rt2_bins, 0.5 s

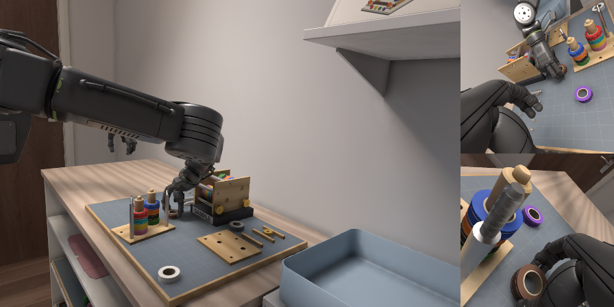R 500 -22 35, 0 0 -100, -12 99 0, 37, tips 13 14 104, 20 64 105, 6 63 105, -8 34 52, -17 33 48. L 440 217 190, 0 0 -100, -53 85 0, 53, tips 12 -6 104, 20 -72 105, 6 -72 105, -8 -34 56, -18 -33 50. Base. Camera 19 -768 401, 67 71 -20, 73 -68 6

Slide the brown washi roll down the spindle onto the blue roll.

0 120 126 184 128 128 128 184 128 128 128 128 128 128 128 128 128 128 128 126 128 128 125 128 128 128 128 128 128 89 128 128 128 128 128 128 128 128 128 128 128 128 128 128 128 128 128 128
